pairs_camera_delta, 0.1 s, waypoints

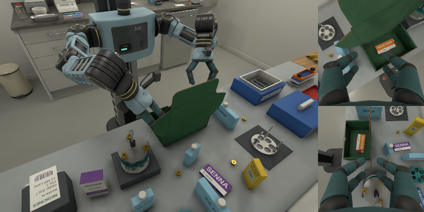R -16 23 530, 44 45 78, 50 60 -63, 24, tips 19 -20 131, 19 20 131, -19 20 131, -19 -20 131. L 175 -105 704, -1 96 27, -100 -1 0, 56, tips 19 35 131, 19 -37 131, -19 -38 132, -19 37 131. Base. Camera 1430, 3 -73 -68

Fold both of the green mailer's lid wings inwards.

R: position x=-1 y=+1 z=+0 rotation rx=+0.1 ry=-0.1 rz=+0.1 grip=-1 thumb thumb_x=+0 thumb_y=+0 thumb_z=+0 index index_x=+0 index_y=+0 index_z=+0 middle middle_x=+0 middle_y=+0 middle_z=+0 ring ring_x=+0 ring_y=+0 ring_z=+0 | L: position x=+30 y=-27 z=-4 rotation rx=+0.8 ry=+8.7 rz=+8.3 grip=-21 thumb thumb_x=+0 thumb_y=-12 thumb_z=+0 index index_x=+0 index_y=+12 index_z=+0 middle middle_x=+0 middle_y=+11 middle_z=+0 ring ring_x=+0 ring_y=-12 ring_z=+0 | base forward=+0 left=+0 turn_left=+0.0
